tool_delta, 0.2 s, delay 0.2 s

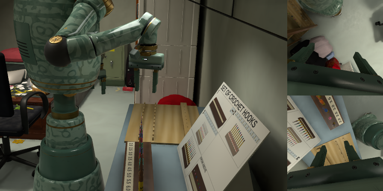R 15 322 1067, 0 100 0, -97 0 25, 50. L -247 546 1762, 0 100 0, -62 0 79, 110. Base. Camera 566, 1 31 95, 100 -2 0

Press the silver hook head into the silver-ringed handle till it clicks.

R500500498500500500500 L500500500 B500500500
